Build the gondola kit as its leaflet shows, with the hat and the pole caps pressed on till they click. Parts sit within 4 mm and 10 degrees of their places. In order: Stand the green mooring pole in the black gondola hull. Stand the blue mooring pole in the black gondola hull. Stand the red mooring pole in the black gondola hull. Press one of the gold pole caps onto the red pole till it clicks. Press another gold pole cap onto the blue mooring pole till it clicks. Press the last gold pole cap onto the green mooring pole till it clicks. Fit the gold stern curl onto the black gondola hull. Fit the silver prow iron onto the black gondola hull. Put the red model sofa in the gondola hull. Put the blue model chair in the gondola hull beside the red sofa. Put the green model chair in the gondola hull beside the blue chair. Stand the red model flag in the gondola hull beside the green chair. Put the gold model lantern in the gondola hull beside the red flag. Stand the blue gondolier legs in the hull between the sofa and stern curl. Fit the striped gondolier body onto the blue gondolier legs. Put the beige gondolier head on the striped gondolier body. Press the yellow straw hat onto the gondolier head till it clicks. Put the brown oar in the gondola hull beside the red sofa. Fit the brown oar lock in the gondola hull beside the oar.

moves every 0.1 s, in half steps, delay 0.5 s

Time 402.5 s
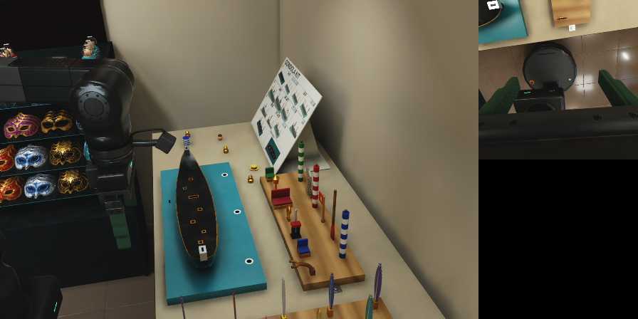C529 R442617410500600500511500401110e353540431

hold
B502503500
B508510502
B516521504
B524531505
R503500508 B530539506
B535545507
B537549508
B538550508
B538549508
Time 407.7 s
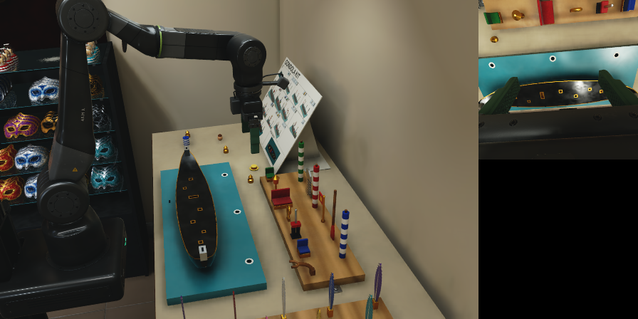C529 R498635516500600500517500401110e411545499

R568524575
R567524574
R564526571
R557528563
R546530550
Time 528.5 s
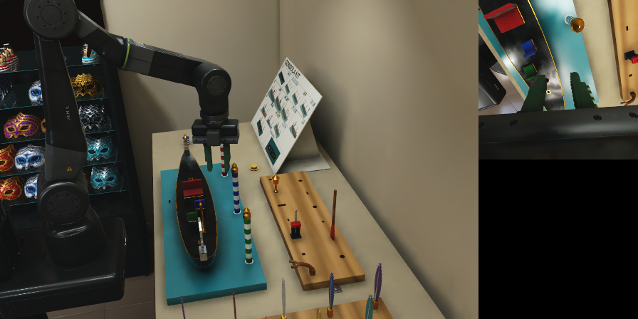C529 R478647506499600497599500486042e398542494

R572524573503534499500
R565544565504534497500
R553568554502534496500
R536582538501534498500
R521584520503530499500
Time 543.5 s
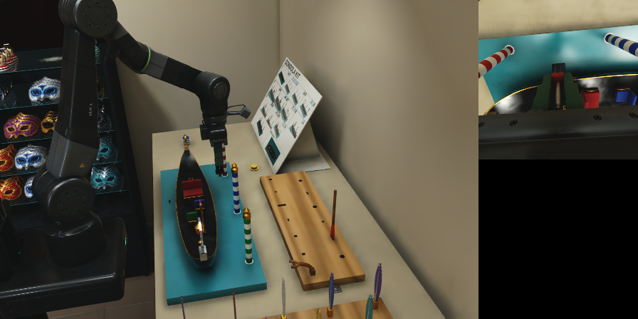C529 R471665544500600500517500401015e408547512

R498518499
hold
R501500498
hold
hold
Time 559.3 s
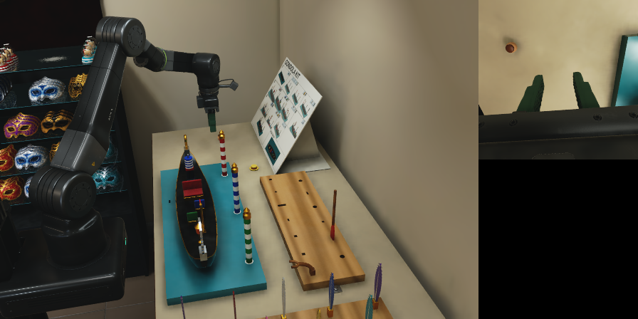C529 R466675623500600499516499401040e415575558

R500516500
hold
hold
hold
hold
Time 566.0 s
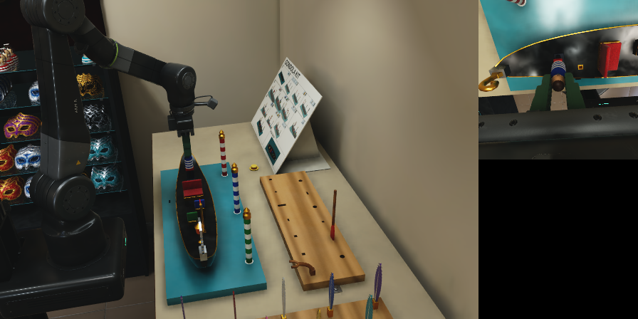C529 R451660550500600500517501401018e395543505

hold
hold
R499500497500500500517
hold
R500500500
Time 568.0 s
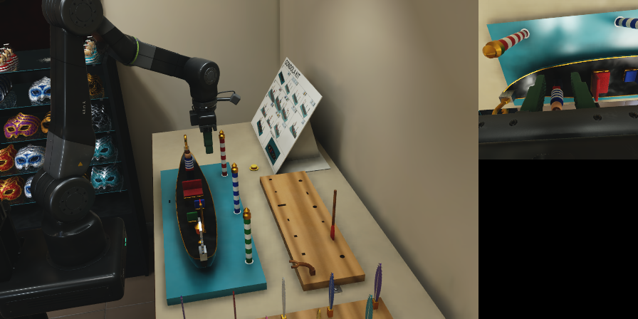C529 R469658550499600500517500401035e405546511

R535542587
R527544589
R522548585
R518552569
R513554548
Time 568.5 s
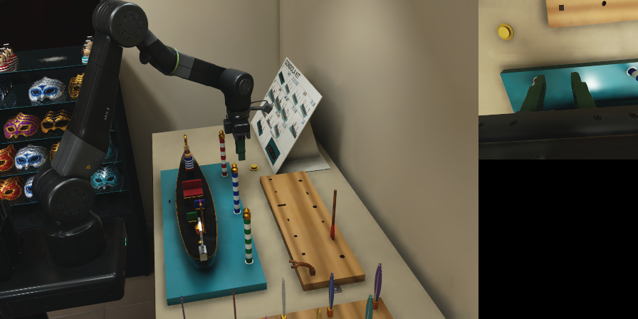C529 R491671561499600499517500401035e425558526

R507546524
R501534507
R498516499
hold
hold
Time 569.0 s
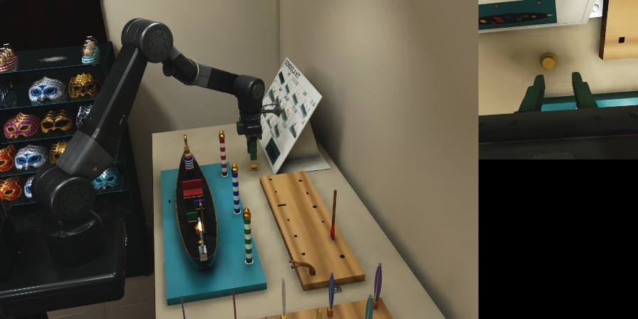C529 R499684584500600499517499401038e435573542

hold
hold
R497498496
R497496494
hold
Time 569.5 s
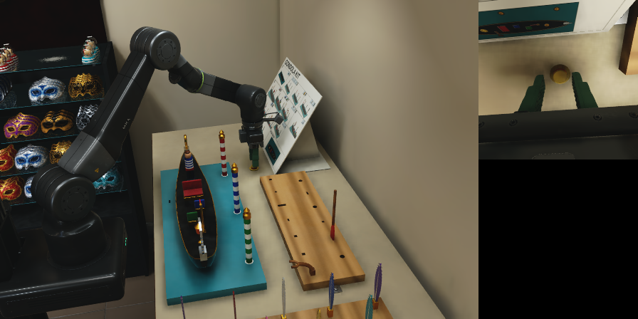C529 R500692587500600500517500401038e438579546

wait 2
R499510497
R500520496
R499522497
R499516497
R496508498
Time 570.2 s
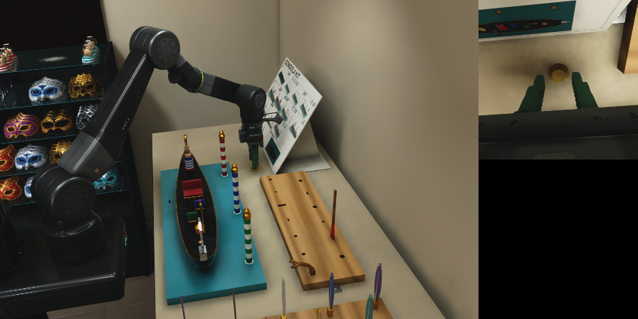C529 R500692587500600500517500401038e438578546

hold
hold
R499498497500500500462
hold
hold
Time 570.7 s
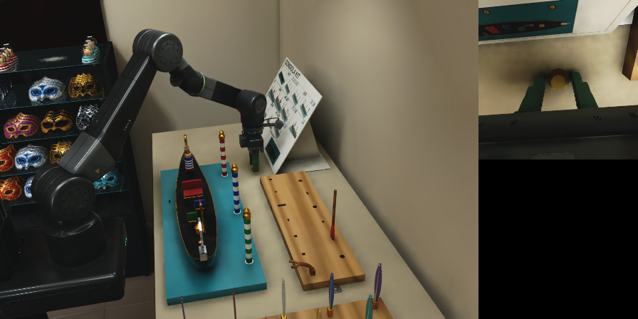C529 R500697586500600500517500401038e439580547

hold
hold
hold
R499496497
R499478497
R497456494
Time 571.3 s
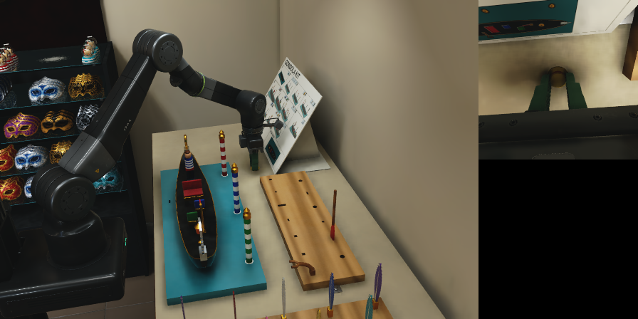C529 R500697586500600500517500401020e439580547

R491434479
R488422459
R483424439
R475434423
R471442414
R467446414
R459448419
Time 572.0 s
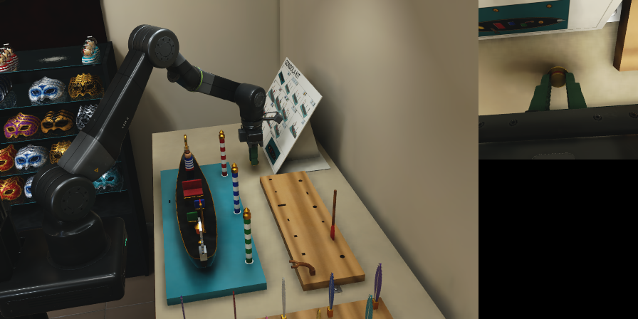C529 R500689585500600500517500401020e436575544

R449446425
R436444438
R425444453
R417446469
R410448481
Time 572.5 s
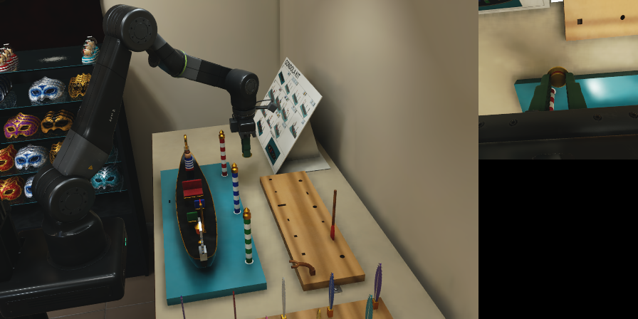C529 R493671565500600500517500401020e426560528

R405450490
R407454495
R417464498
R430478499
R458502498
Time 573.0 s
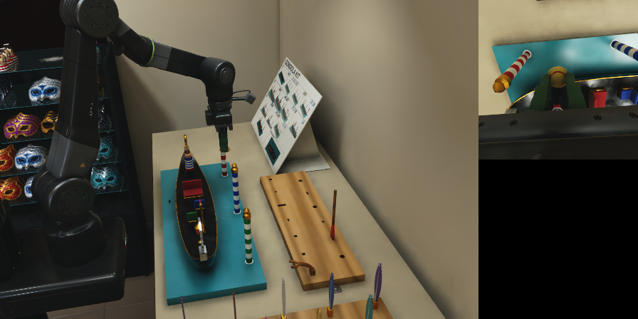C529 R475657550500600500516500401020e408547512

R485520499
R500516500
hold
R501500498
hold
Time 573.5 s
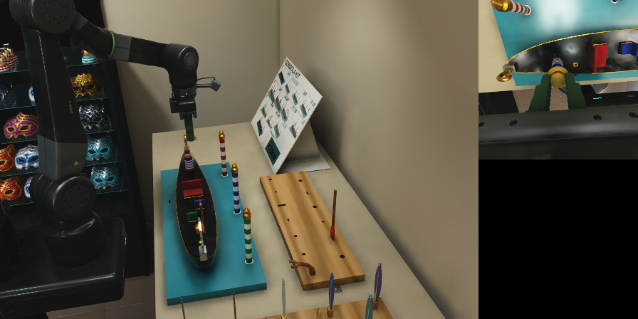C529 R452646549500600500517499401020e390541499

hold
hold
R500500500
hold
hold
hold
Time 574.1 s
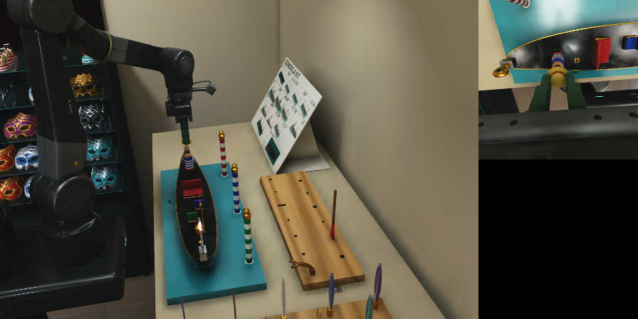C529 R451649549500600500517500401020e390541500

R498504499
R498508499
R499510497
R499510497501500498500
R498510499
R498510499
R499510497
R499510497
R498510499
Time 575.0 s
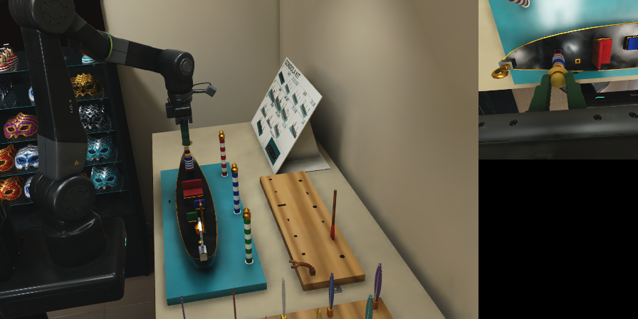C529 R450651549500600500517500401020e391542500

R500510500
R500510500501500498500
R498512499
R498510499
R499510497
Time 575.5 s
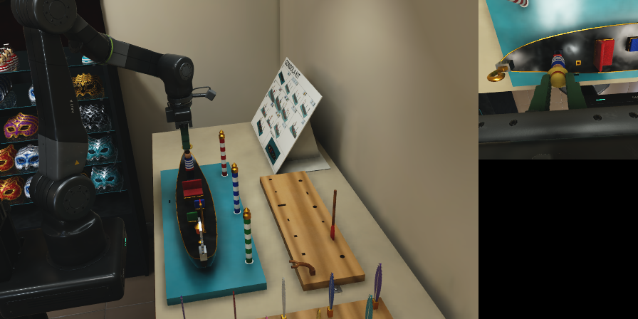C529 R450654549501600500517500401020e391542501

R499510497
R499514497
R500514500
R500512500
R501514498
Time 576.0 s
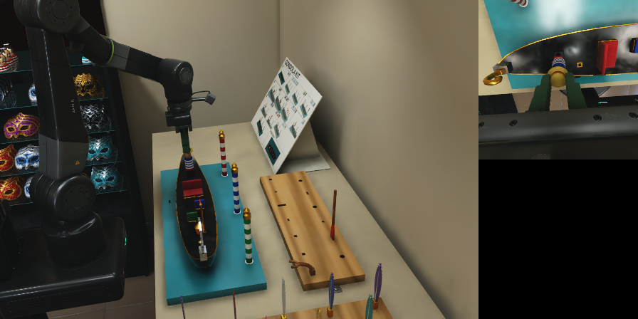C529 R450657550501600500516500401020e392542503

R499518497
R499518497
hold
hold
R500510500
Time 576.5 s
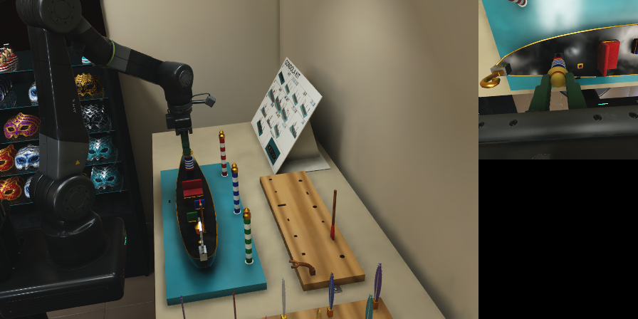C529 R450658550502600500517500401020e393542504

R500502500499500502513
R501500498
hold
hold
hold
R498500499
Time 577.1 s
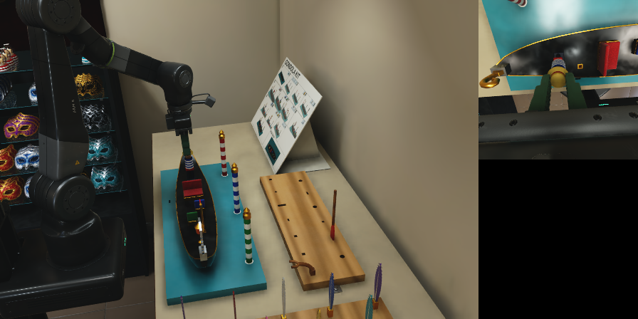C529 R450659549502600501517500401020e393542504

R498496499
R501478498
R506460494
R527456478
R554460463500500500494
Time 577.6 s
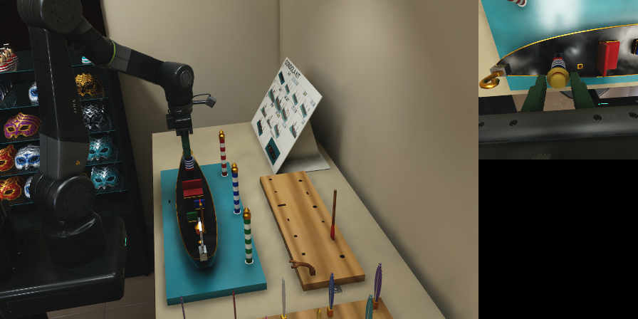C529 R450659549501600500517500401033e393542504

R574472451
R585484444
R588492443
R588494443
R588494443
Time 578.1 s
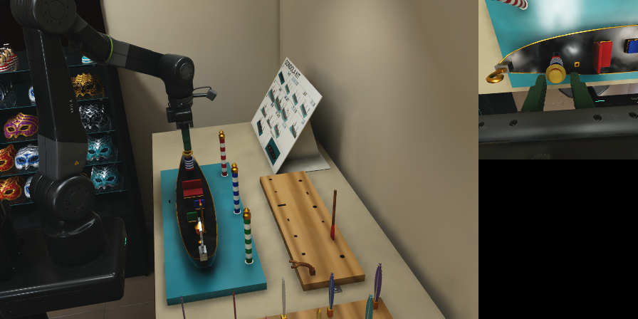C529 R453652548501600500517500401033e391542500

R588496443
R586496442
R586494442
R586494442
R586494442
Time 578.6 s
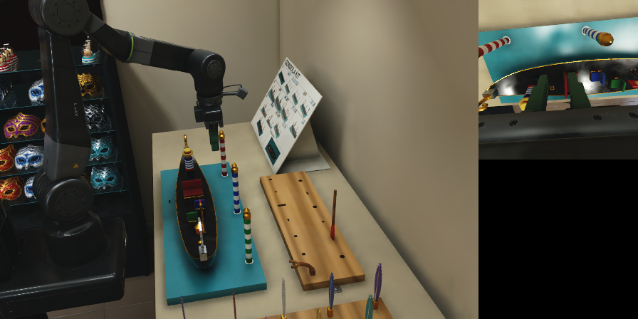C529 R475647533501600501517500401027e400543501

R586494442500500500500
R585492444
R585494444
R585494444
R585494444
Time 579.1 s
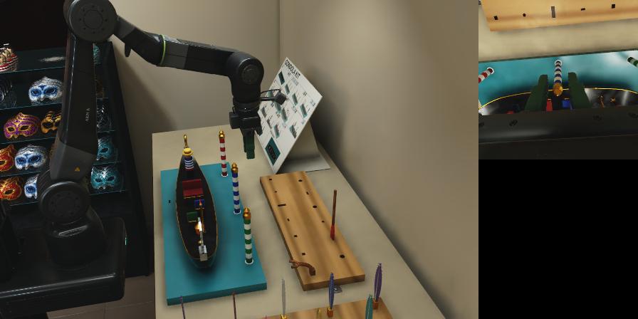C529 R499646517501600501517500401027e416547501

R585492444
R585496444
R582504444
R568520455
R548532467498500499500
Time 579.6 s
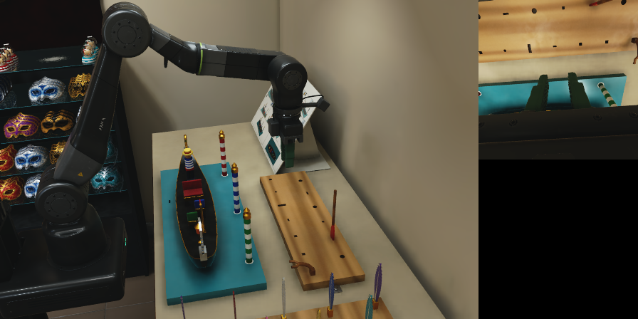C529 R522645502500600501517501401027e435556499

R523534483
R505528496
R497516501500500500500
hold
hold
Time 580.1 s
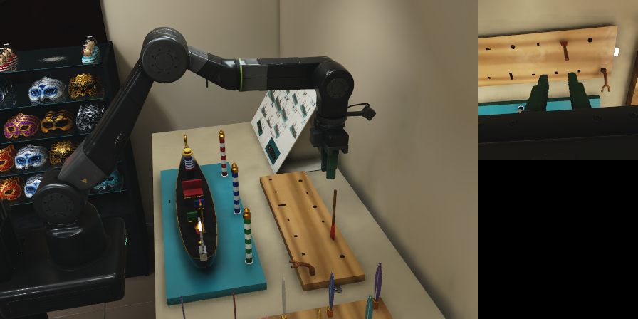C529 R545646487500600501517501401027e454569494

hold
hold
hold
R497498501
R496498503
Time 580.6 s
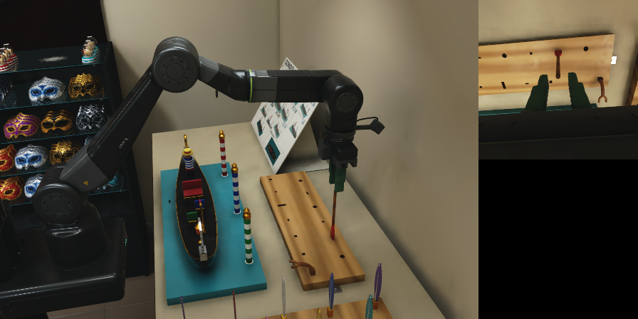C529 R548652485500600500517500401027e458573493

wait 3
R496514498
R496532498
R496546498
R497552501
R497552501
R497550501
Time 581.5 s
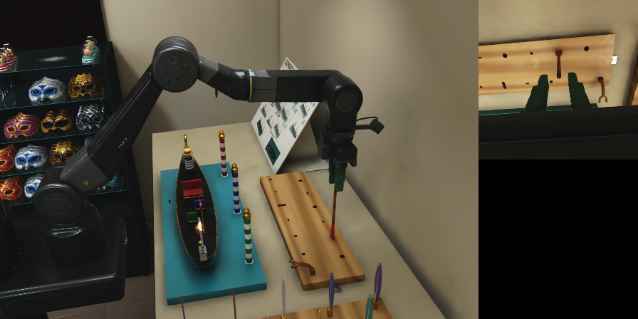C529 R548652485500600500517500401027e457573494

R497540501
R497530501
R498514499
hold
hold
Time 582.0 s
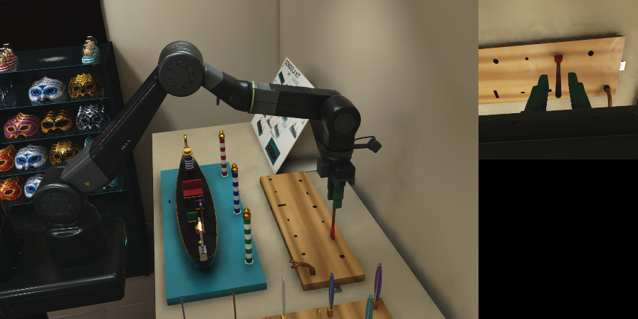C529 R548666485500600500517500401027e460576494

R497498501500500500473
hold
hold
hold
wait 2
R497494501
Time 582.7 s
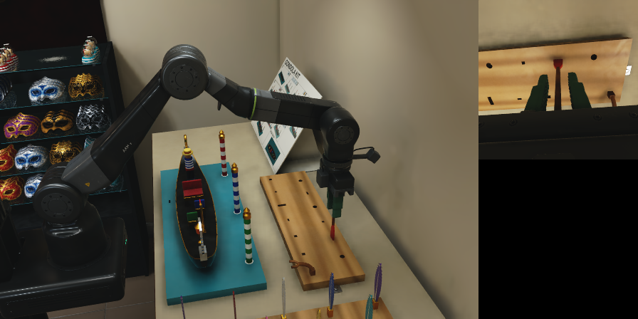C529 R547671485500600500517500401027e462578494

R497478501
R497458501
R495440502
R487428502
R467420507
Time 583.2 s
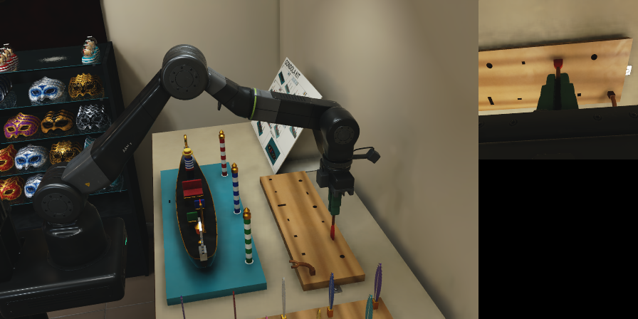C529 R547671485500600500517500401006e462578494

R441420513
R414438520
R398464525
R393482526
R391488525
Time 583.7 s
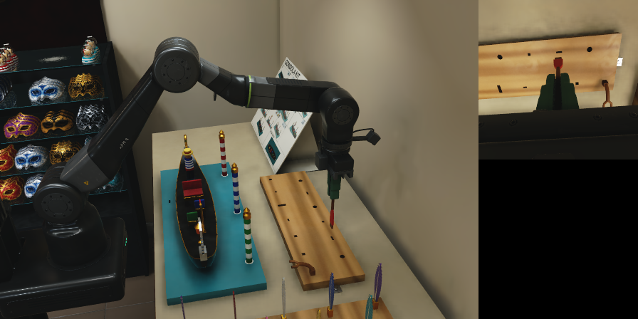C529 R546657485500600500517500401007e458573494

R390490527
R391490530
R393490533
R394490536
R394490541
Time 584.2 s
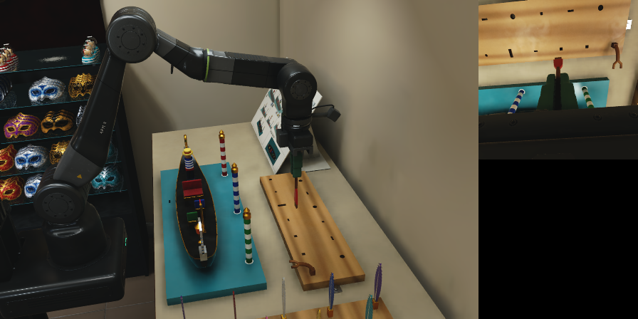C529 R521646491500600500517500401006e436556495

R395488543
R397488547
R400490551
R403490554
R405490558
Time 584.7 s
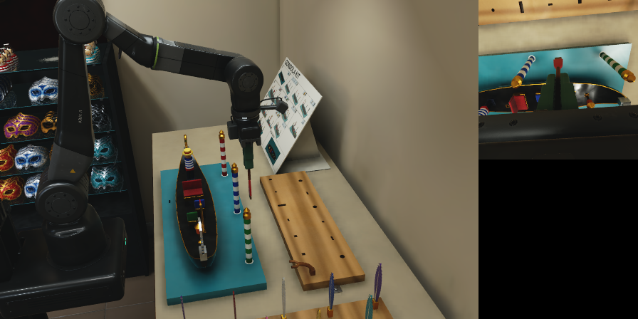C529 R492643500500600500517500401006e411545495

R406492561
R408496562
R410508563
R413526560
R428554550
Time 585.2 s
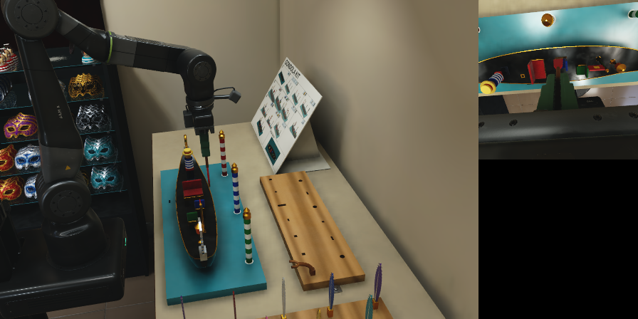C529 R465641514501600500517500401006e388541491

R445578539
R468586526
R486582513
R495564504
R499542502
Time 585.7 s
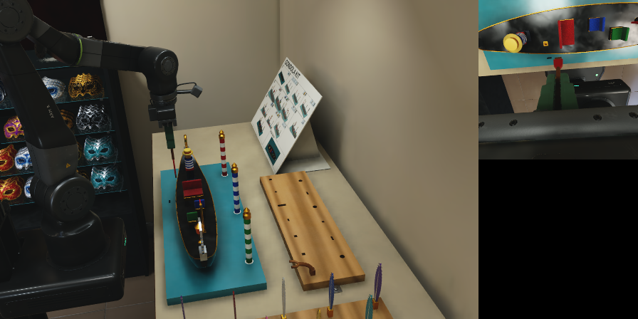C529 R441644531501600500517499401006e376540483

R500520500
hold
hold
hold
hold
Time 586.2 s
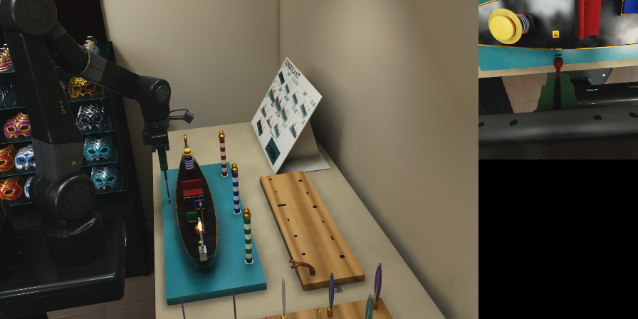C529 R435664535500600500517500401006e384540492

hold
R503500499
hold
R501500498
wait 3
R498504499
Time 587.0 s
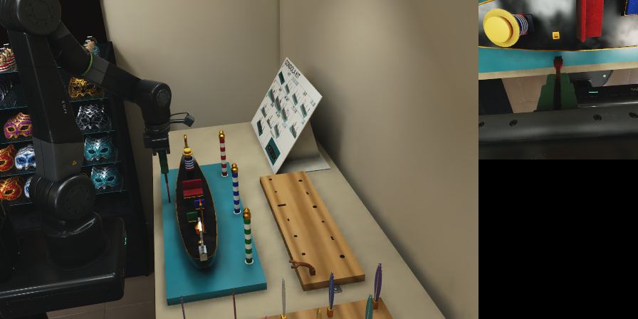C529 R435666535500600500517500401006e385541494

R498510499
R498510499
R501510498
R501510498
R500508500
R500508500
R501510498
R499510497
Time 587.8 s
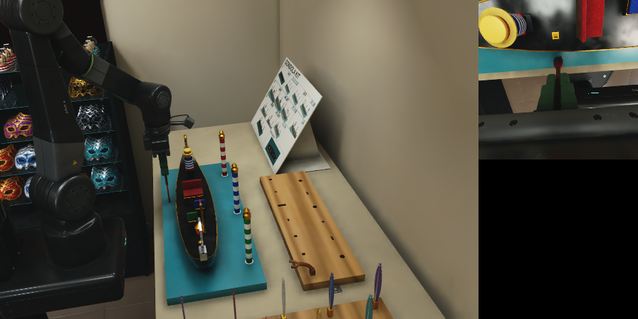C529 R435667535500600500517500401006e386541496

R498508499
R500504500
hold
R501500498
hold
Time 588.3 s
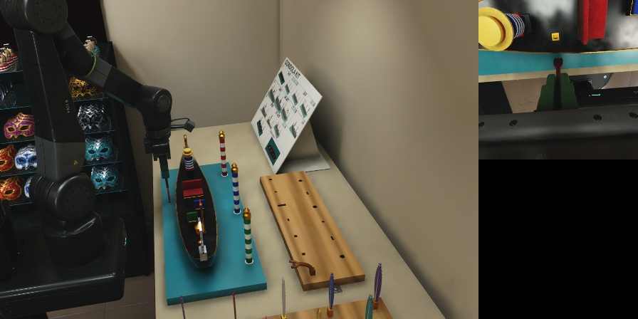C529 R435670535500600500517500401006e388541498

hold
hold
R500500500500502500517
hold
R500500500500500500500
hold
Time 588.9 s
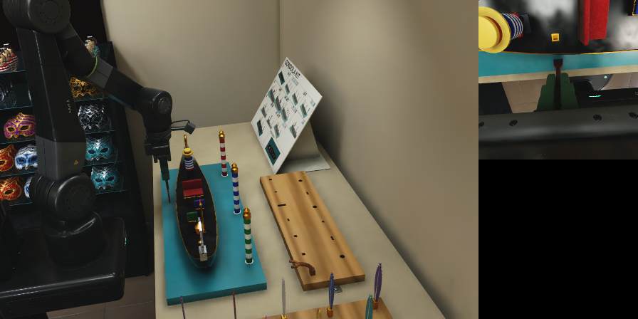C529 R435671535500600500517500401006e389541499

hold
R499500497
R499490497
R500468500
R500450500
R499444497
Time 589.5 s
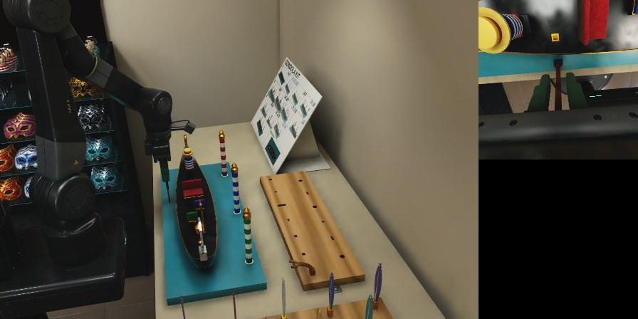C529 R435671535500600500516500401023e389541499

R499442497
R500440500
R513446493
R540458476
R566478458
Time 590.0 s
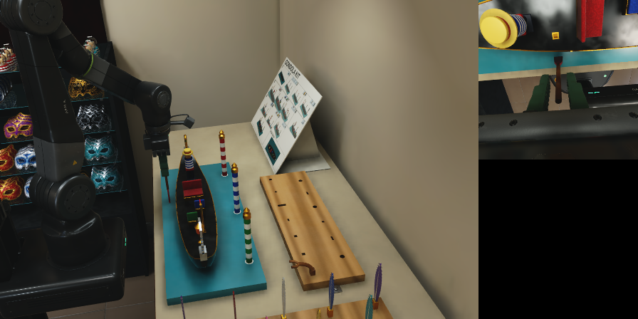C529 R435665535500600500516500401023e385541494

R585500448
R594514444
R595522442
R593524441
R592524438
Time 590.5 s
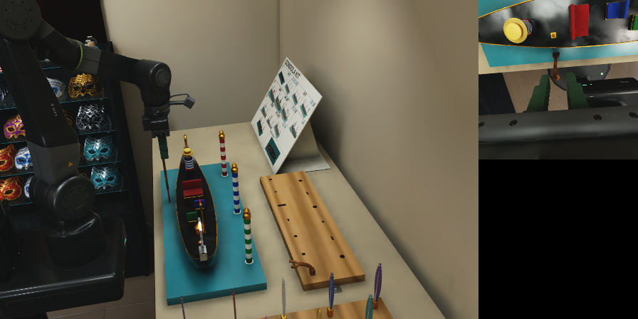C529 R438651533500600500516500401023e379540485

R593522437
R590522435
R587524431
R585524427
R581524425498500499506
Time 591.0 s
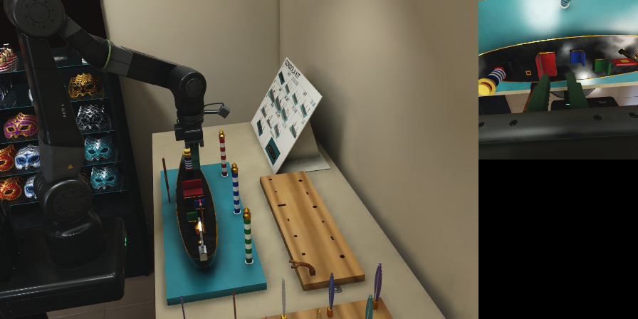C529 R462654518499600501516501401023e391541494

R577524424
R575524420
R572522416
R569522414
R566522415
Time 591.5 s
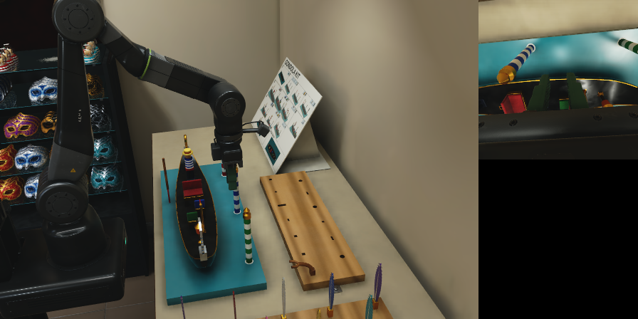C529 R486660500499600501516501401023e412545496

R564522414
R564520414
R560522419
R551526430
R539530448
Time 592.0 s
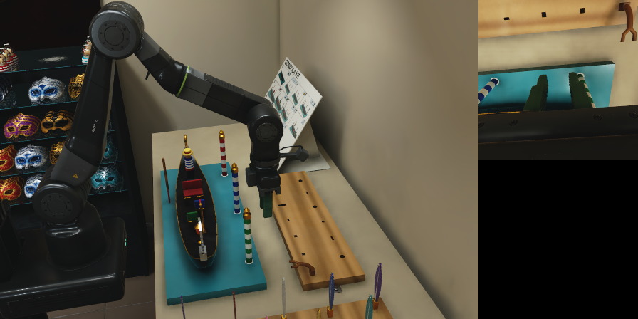C529 R506666478499600500516501401029e432554490

R519532474
R503524495
R496510503
hold
hold
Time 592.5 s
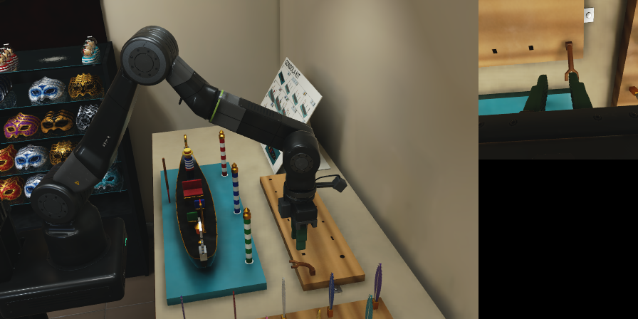C529 R523672455499600500516501401029e449565480

R499498502
R497506501500500496500
R496522500502500492500
R494532499503500490500
R496532500
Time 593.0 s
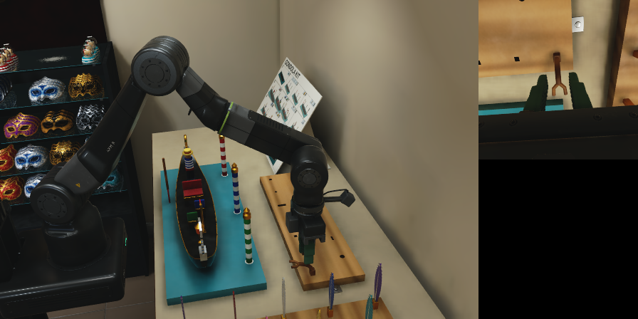C529 R526678452500600500516500401029e452568478

R497524501
R499512502
hold
hold
R497498501498500499471
